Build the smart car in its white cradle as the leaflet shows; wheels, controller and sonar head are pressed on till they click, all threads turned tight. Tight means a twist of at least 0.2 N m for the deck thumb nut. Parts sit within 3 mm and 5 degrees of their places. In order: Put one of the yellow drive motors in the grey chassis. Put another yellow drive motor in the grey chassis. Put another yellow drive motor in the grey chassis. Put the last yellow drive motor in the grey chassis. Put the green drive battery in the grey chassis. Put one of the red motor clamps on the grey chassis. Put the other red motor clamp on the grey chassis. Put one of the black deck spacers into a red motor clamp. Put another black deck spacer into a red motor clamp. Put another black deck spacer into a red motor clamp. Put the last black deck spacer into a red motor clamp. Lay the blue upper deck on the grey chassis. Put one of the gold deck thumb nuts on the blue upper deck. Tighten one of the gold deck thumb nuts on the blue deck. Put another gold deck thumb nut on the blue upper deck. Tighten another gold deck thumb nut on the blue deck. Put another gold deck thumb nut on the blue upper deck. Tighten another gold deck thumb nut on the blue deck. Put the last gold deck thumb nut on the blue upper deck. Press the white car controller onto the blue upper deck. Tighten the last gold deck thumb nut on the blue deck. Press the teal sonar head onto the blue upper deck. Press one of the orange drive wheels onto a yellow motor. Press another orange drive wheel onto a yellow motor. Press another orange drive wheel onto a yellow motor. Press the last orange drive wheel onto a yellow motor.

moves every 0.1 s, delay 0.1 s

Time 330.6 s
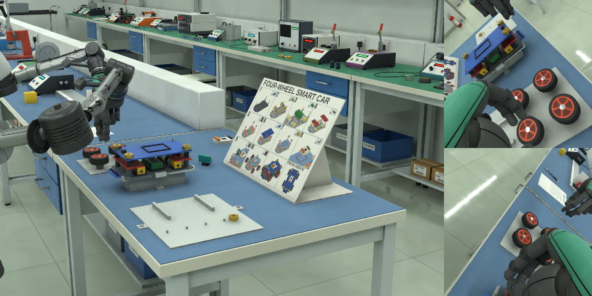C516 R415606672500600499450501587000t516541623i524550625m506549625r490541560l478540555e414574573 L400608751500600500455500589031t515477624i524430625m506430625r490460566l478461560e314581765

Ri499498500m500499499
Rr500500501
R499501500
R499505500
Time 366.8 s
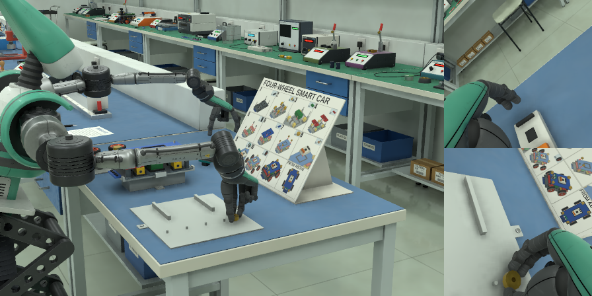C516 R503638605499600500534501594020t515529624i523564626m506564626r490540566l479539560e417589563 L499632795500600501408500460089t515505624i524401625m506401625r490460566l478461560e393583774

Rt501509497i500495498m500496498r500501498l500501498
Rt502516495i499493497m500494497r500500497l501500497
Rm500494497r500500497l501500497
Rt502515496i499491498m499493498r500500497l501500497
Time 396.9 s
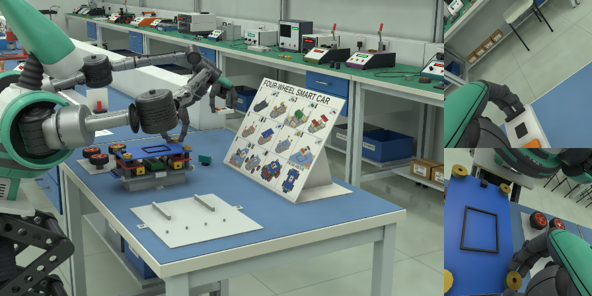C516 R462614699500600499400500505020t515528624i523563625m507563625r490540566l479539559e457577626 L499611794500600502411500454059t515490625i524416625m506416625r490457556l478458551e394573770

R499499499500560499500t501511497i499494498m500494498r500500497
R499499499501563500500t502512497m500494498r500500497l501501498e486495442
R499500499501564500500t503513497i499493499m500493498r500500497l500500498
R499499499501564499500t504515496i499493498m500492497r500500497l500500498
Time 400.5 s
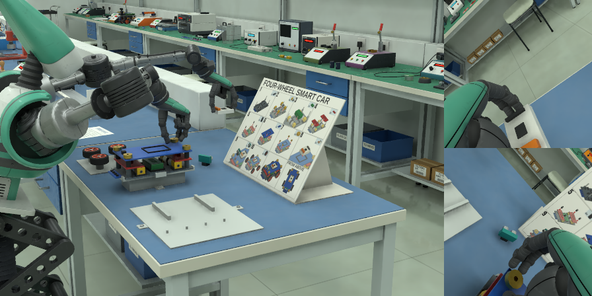C516 R462614698501600497567501574029t515525624i524569626m506569625r490541563l478540556e444560597 L499611794500600502411500454059t515490624i523416626m506416625r490457556l478458551e394573770

R501499500501448501500r500500502l501500502
R501500500500447501500e514533504
R501500499500445501500e518537515
R501501499500441501500l500500501
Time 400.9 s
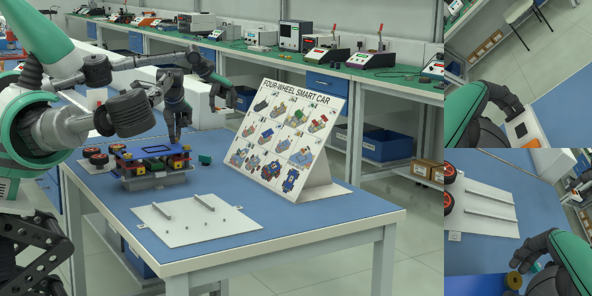C516 R462613698501600498500502600029t515525624i523569626m506569625r490541566l479540559e446571592 L499611794500600502411501454059t515490624i523416626m506416625r490457556l478458551e394573770

R501500500500437501500
R500499501500436501500e518506548
R499500501500436501500
R499500501500435500500e511497559
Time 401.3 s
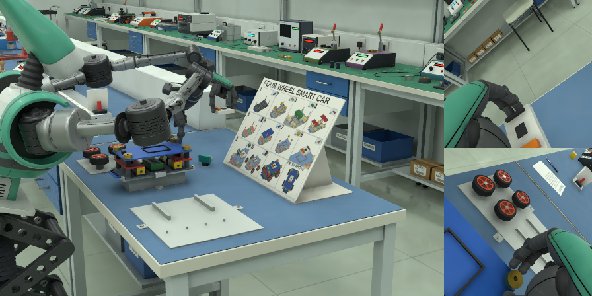C516 R462614698500600499425501566029t515525624i523569626m506569625r490541566l479539559e454579606 L499611794500600502411500454059t515490624i523416626m506416625r490457556l478458551e394573770

R499500500499439500500
R500499500499460500500e502493538
R500500500498483500500
hold
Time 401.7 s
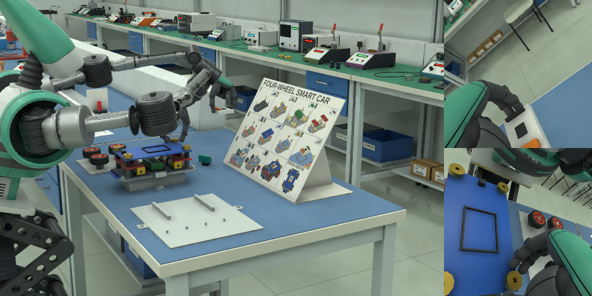C516 R462614699500600500400500503029t515525624i523569626m506569625r490541566l479540559e457578625 L499611795500600502411500454059t515490624i523416626m506416625r490457556l478458551e394573769

hold
hold
R499500500500501500500t500504500i500495500m500495500
hold
R500500500500501500500t500504500i500494500m500495500
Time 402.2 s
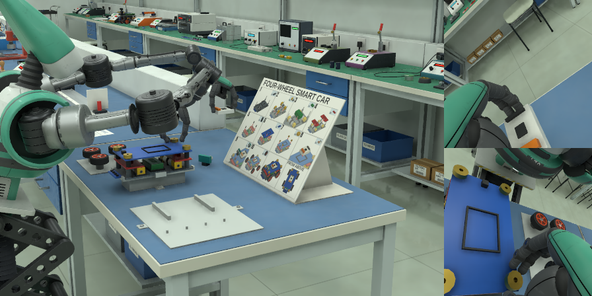C516 R462614699500600499400500503027t515526624i523567626m506568625r490541566l479540559e457578626 L499611794500600502411500454059t515490624i523416626m506416625r490457556l478458551e394573769

Ri500499500m500499500
Rt501505499i500497499m500498499
R500499500500504500500t501511497i499494498m500495498r500500497l500500498
R500500499500524500500t502516495i499492497m499492497l501500497
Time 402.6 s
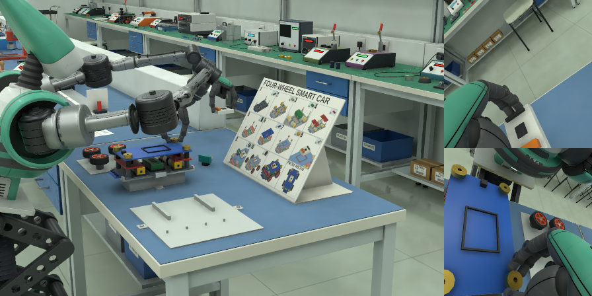C516 R462614699500600499400500503020t515529624i524563625m506565625r490541566l479540559e457578626 L499611794500600502411500454059t515490624i523416626m506416625r490457556l478458551e394573769

R499499499500547499500r500500497e496500456
R499499499501560499500i499492498m499492497r500500497l501501498
R499499499501564500500m500492497l500500498e486496441
R499499499501565500500r500500497l500500498
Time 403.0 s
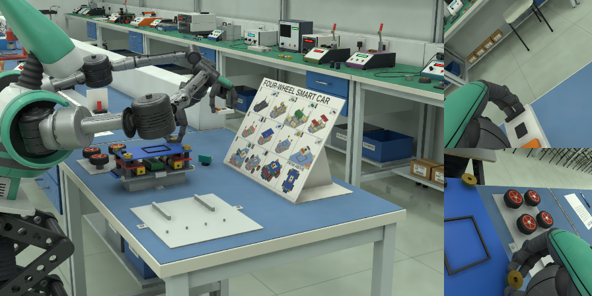C516 R462614698501600498410501544017t515531624i524562625m506564625r490541562l479540556e455578613 L499611794500600502411500454059t515490624i523416626m506416625r490457556l478458551e394573769

R499499500501564500500l500500498
R499499500501560500500r500501497l500501498e483490465
R499499500501556500500
R499499500501554499500r500501498l500501498
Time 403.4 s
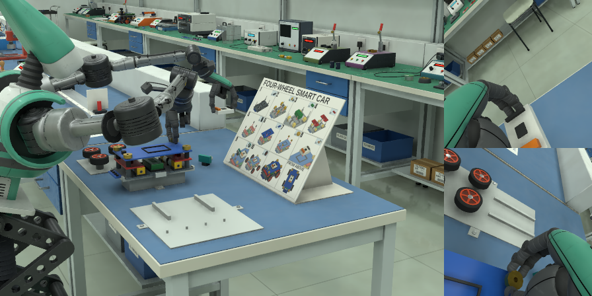C516 R462614698500600498476502597016t515531624i524561625m506563625r490541559l479540554e448575595 L499611794500600502411500454059t515490624i523416626m506416625r490457556l478458551e394573769

R499499500501553499500e493481498
R499499500500554499500r499501498
R499499501500557500500 Lt500482498i500508499
R499499501500560499500e506470539
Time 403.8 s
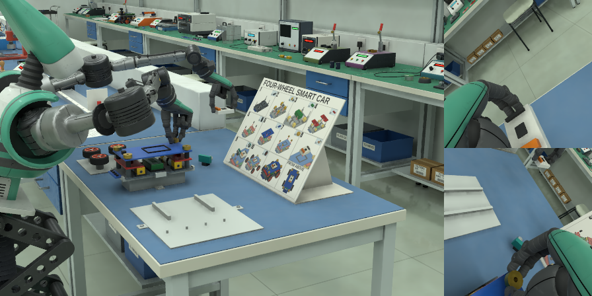C516 R462614698500600499557501582016t514531624i524562625m506564625r490542557l478541552e445568593 L499611794500600502411500454059t515490624i523416626m506416625r490457556l478458551e394573770

R500499501499563499500
R500499501499564499500e505470561
R500499501499565499500 Lt501483499
R500499500499565499500e496477563
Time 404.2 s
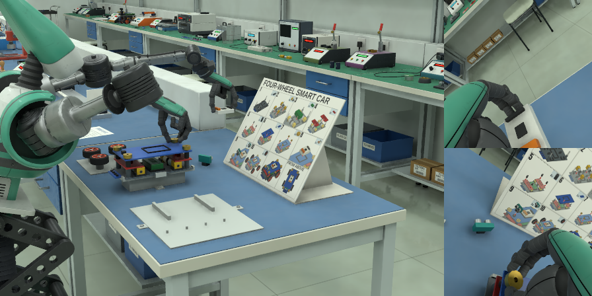C516 R462614699499600500599501512016t514531624i524561625m506563625r490542556l478541551e448557610 L499611794500600502411500454059t515490624i524416625m506416625r490457556l478458551e394573770

R499499500499564500500e486472560 Lt501485499i500507500
R499498500499559500500e483476551 Lt501483498
R499498500499538500500 Lt501482498i500508500
hold
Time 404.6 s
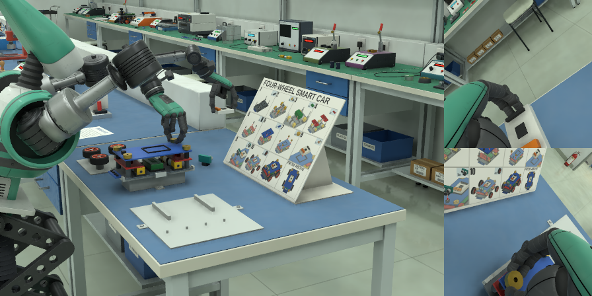C516 R462614699500600500574500432016t514531624i524561625m506563625r490542556l478541551e445548633 L499611794500600502411500454059t515490625i524416625m506416625r490457556l478458551e394573770

R500498499499502500500 Lt501482498m499510498
hold
R499499500
R499499500500500500500
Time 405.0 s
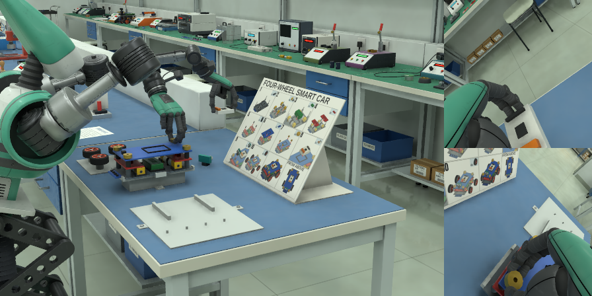C516 R462614699500600499564499423016t514531624i524561625m506563625r490542556l478541551e444548636 L499611794500600502411500454059t515490625i524416625m506416625r490457556l478458551e394573770

Rt503513496m500493497r500501500
Rt501506499i499497499m500497499
R499498500500501500500t500499500i500501500m500501500r500499500
Ri500501500r500499500
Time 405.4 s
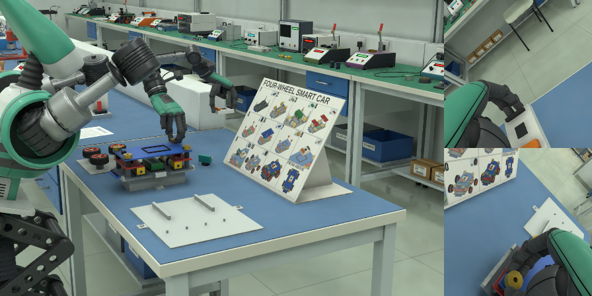C516 R462614699500600499564499423018t514530624i524562625m506564625r490543556l478541551e444548636 L499611794500600502411500454059t515490625i524416625m506416625r490457556l478458551e394573770

R499499500500500500500t500499500i500501500m500501500
R499499500500482500500t500498500i500502500m500502500
R500499499500458500500t500496500i500504500m500504500e501497469
R500499499500441500500t500497500
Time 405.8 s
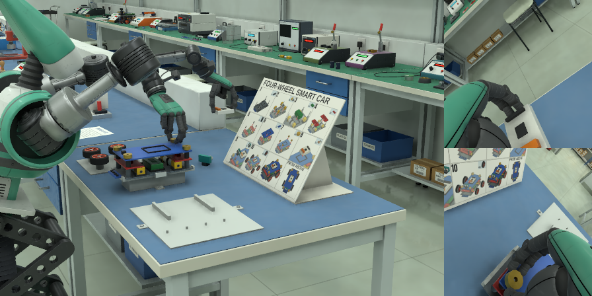C516 R462614699500600499575499433022t514528624i524565626m506567625r490542556l478541551e444548635 L499611794500600502411500454059t515490625i524416625m506416625r490457556l478458551e394573770

R499499498500436500500i500504500m500501500r500499502l500499502e502508443
R499500499500436500500t501499500r500499506l500499503
R499500499500436500500e500526438
R499500500500438501500m500501500l501499505
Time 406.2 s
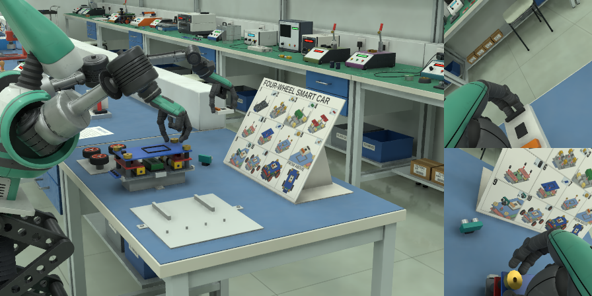C516 R462614699500600498599500514028t515526624i524569626m506568625r490541560l478540554e445550614 L499611794500600502411500454059t515490625i524416625m506416625r490457556l478458551e394573770

R499499499500440501500t500499500r500500502e497532451
R500499499501443500500r500500502l501499504
R501499499501446500500r500500502l500500502
R501501499501448501500r500500502
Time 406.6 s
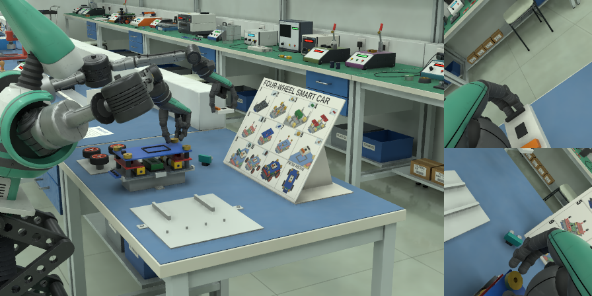C516 R462613698501600498557501582029t515525624i524569626m506569625r490541564l479539559e444562595 L499611794500600502411501454059t515490625i524416625m506416625r490457556l478458551e394573770

R501500500500449501500r500500502
R501500500500449501500e513525509 Lt502482498
R501500500500446501500
R501501500500441501500
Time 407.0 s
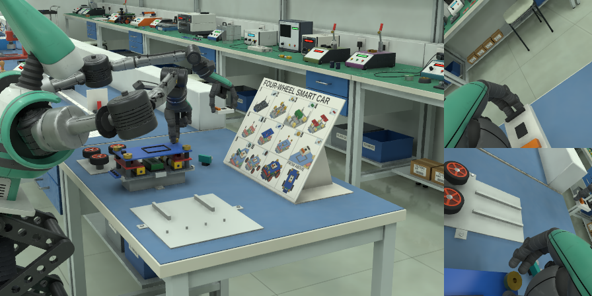C516 R462614698501600498490502599030t515525624i524569626m506569625r490541566l478539559e447572593 L499611794500600502411501454059t515490625i524416625m506416625r490457556l478458551e394573770

R501499501500437501500e518507542
R499500501500435501500
R499499500500435501500e514502558
R499501500499436501500
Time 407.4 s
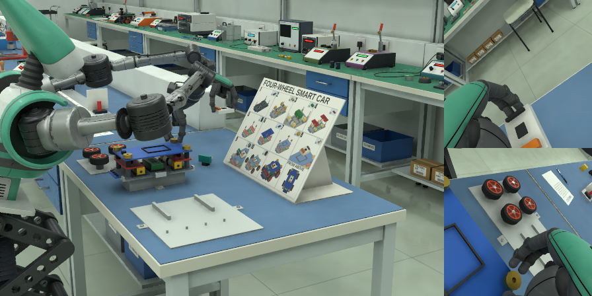C516 R462613698500600500418501557030t515525624i524569626m506569625r490541566l478539559e454577608 L499610794500600502411501454059t516490625i524416625m506416625r490457556l478458551e394573770

R500500501499449500500
R500500501499472500500e501498527
R500499499
hold
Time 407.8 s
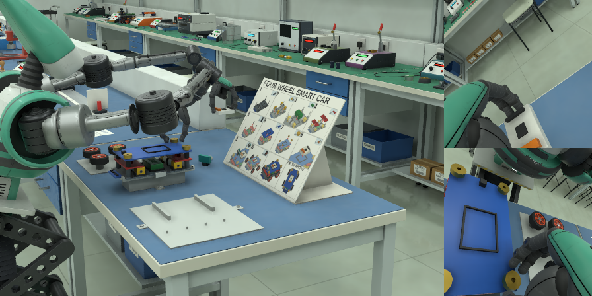C516 R462614699499600500400499502030t515525624i524569626m506569625r490541566l478539559e457578626 L499611795500600502411500454059t516490625i524416625m506416625r490457556l478458551e394573770

hold
hold
hold
R500500500t500504501i500494500m500495500
R500500500500501500500
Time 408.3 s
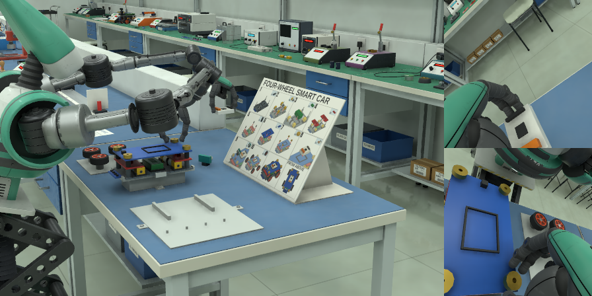C516 R462613699500600499400500503029t515525624i524569626m506569625r490541566l478539559e457577626 L499611794500600502411500454059t516490625i524416625m506416625r490457556l478458551e394573770

Rt500504500i499494500m500495500
R500500500i499498500m500499500
Rt501508498i499496499m500497499r500500499l501500499
R500500500500504500500t501513497i499494498m500495498r500500497l501500497
R500500499500522499500t500507498i500496498m500497498
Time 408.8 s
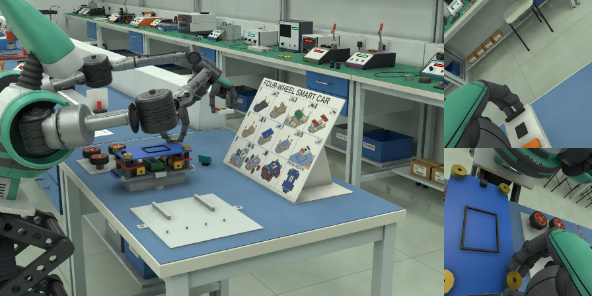C516 R462614699500600499400500503019t515529624i523563626m506564625r490541566l479539559e457577626 L499611794500600502411500454059t516490625i524416625m506416625r490457556l478458551e394573770

R499500499500542499500t500508498i499495499m500496499r500500497l501500497e497500461 Lt500482498i499508500m500509499
R499499499501554500500t501509497i499494498r500500497
R499499499501557500500t502511497m500495498l500500498e489497448
R500499500501558500500t503513496i499493498m500494497r500500497l500500498
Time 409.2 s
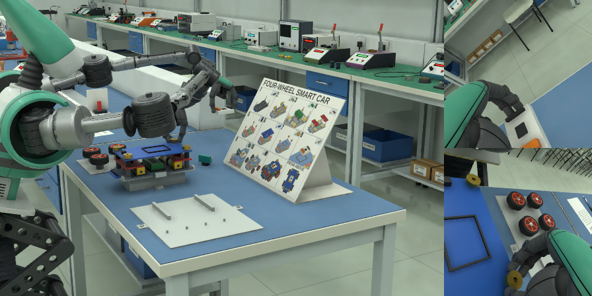C516 R462614698500600499413501549017t514531624i524562625m506564625r490540562l479539556e456577614 L499611794500600502411500454059t515490625i524416626m506416625r490457556l478458551e394573770

R500499500501558500500t503514496m500493497l500500498e483492456
R499499500501557500500t503515496i498492498r500501497l500501498
R499499500501555499500l500501498
R499500500501554500500r500501498e486486481
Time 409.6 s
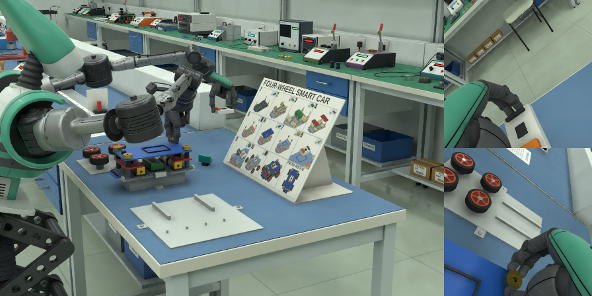C516 R462614698500600498474502597016t515531624i524562625m506563624r490541559l479540553e449575596 L499611794500600502411501454059t515490625i524416626m506416625r490457556l478458551e394573769

R499499500500553500500
R499499501500553500500t503515495r500501499l500501499
R499499501500554500500
R499499501500556499500e504474527
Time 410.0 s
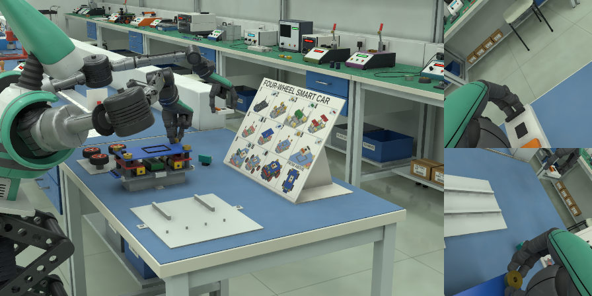C516 R462614698500600498546502589016t514531624i524562625m506563625r490542557l478541551e445569592 L499611794500600502411500454059t515490625i524416626m506416625r490457556l478458551e394573770

R500499501500557499500t504514496r499501499
R500499501500544499500
R500499500500523499500e501486521
hold
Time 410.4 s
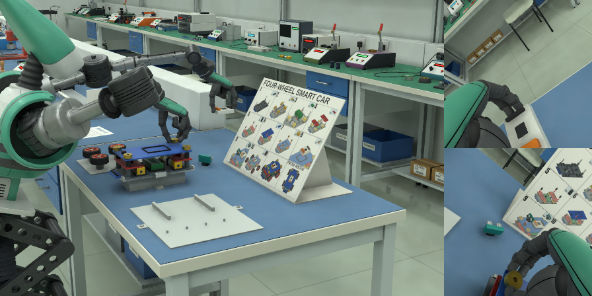C516 R462614699501600499593500537016t514531624i524562625m506563625r490543556l478541551e447560603 L499611794500600502411500454059t515490625i524416626m506416625r490457556l478458551e394573770

hold
Rt503510497i499495498m499496499
Rt502507498i499496498m500498499
R500499500500501501500t500502500i500499500m500499500
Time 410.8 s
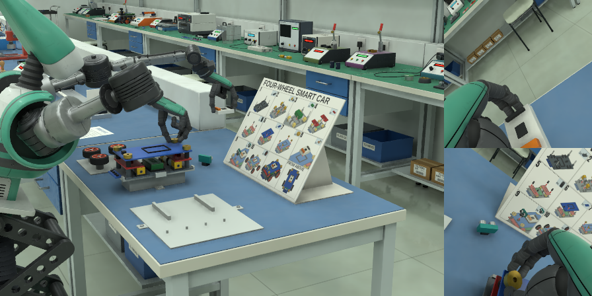C516 R462614699501600499595499532017t515531624i524562625m506563625r490543556l478542551e447558605 L499611794500600502411500454059t515490625i524416626m506416625r490457556l478458551e394573770

Rt500499500i500500501m501500500
Rt500499500i500501500m500501500
R499500500499495500500t500499500i500502500m500502500
R499500500499476500500t500498500i500503500m500503500
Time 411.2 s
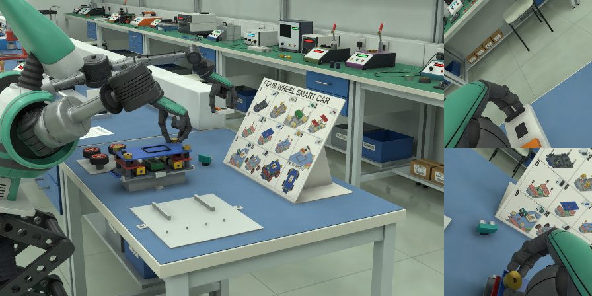C516 R462614699500600499595500531021t514529624i524564626m506564625r490543556l478542551e447558605 L499611794500600502411500454059t515490625i524416626m506416625r490457556l478458551e394573770

R499499499500456500500t501496500i500505500m500505500r500499502l500499501
R500499498500446500500r500499504l500499504e495527464
R500499498501445500500m500502500l500499503
R501499500501446500500t500499500r500499506l501499505
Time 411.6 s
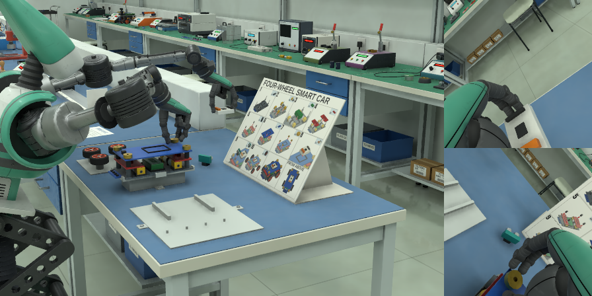C516 R462614698500600497562502578029t515525624i524568626m506569625r490542559l478540553e446565595 L499611794500600502411500454059t515490625i524416626m506416625r490457556l478458551e394573770

R501500500501447501500
R501499500500446501500r500499505l500500503
R500499500500445501500r500500502l500500502
R499499500501460500500r500500502
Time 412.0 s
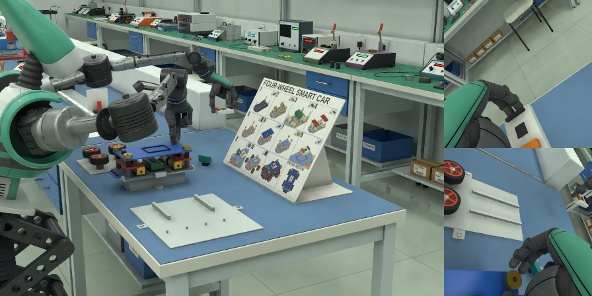C516 R462614698500600498503502600030t515525624i524569626m506569625r490541564l478540557e447573593 L499611794500600502411500454059t515490625i524416626m506416625r490457556l478458551e394573769

R500500501502481500500
R500500500l501500501
hold
hold
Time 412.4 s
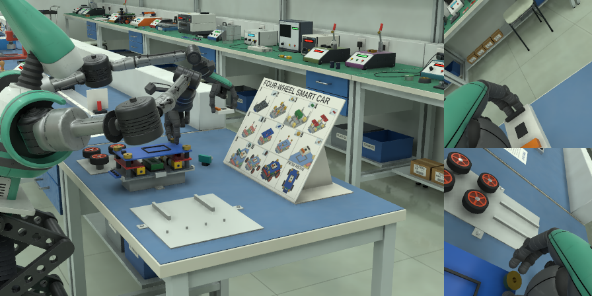C516 R462614699500600500467500594030t515525624i524569626m506569625r490541566l479539559e450576597 L499611794500600502411500454059t515490625i524416626m506416625r490457556l478458551e394573769

hold
hold
R500500499499500500500
hold
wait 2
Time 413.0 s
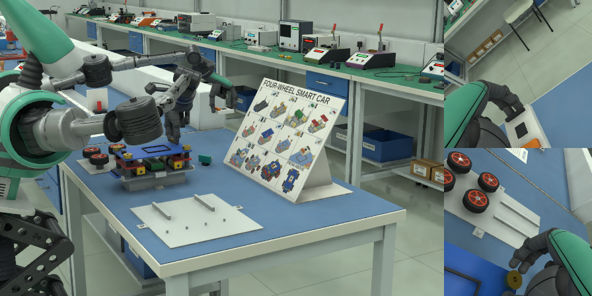C516 R462614698500600499467501594030t515525624i524569626m506569625r490541566l479540559e450576597 L499611794500600502411500454059t515490625i524416626m506416625r490457556l478458551e394573769

R499500499503500501500t500505500i500494500m500496500
R499501499505501502500m500495500
R499501499t500505500i500493500m500495500
Rt500505500i500493500m500495500
Rt500505500i500499500m500500499
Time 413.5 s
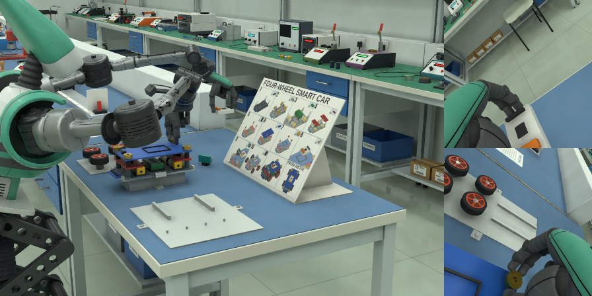C516 R462614698499600503468497595022t515528625i524564626m506566626r490541566l479540559e449577595 L499611794500600502411501454059t515490625i524416626m506416625r490457556l478458551e394573769

R499501500501501500500t500505500i499500499m500501500
R499502499501509500500t501507498i499494498m500496499
R499502500500518500500t502517494i498487496m500490497r500500497l500500498
R499502500500524500500t504526490i497483495m499485494
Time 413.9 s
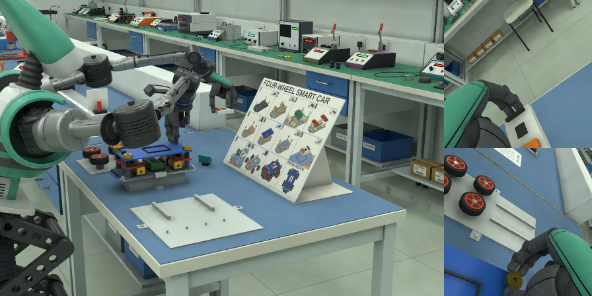C516 R462614698499600504472496596018t514531625i524562626m506565626r490541566l479540559e448577594 L499611794500600502411500454059t515490625i524416626m506416625r490457556l478458551e394573769

R499501500500523500500t505527489i497483494m499485493r500500497l501500497 Lt499482498i499509499m500510498
R500501500501516500500i497485494m499486494r500500497
Rl501501498
Rr500500497l500500498
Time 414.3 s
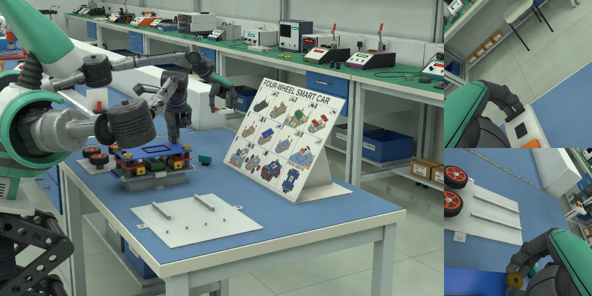C516 R462614698500600504500496600014t513532624i524559626m506563625r490540562l479540556e446576591 L499611794500600502411500454059t514490624i523416625m506416625r490457556l478458551e394573769

hold
Rt507527489r500501497l500500498 Lt502483499i499507500
Rt509539481i496479491m500481491l500501498
R500501500500501500500t510544475i495476489m499478489r500501497l500501498
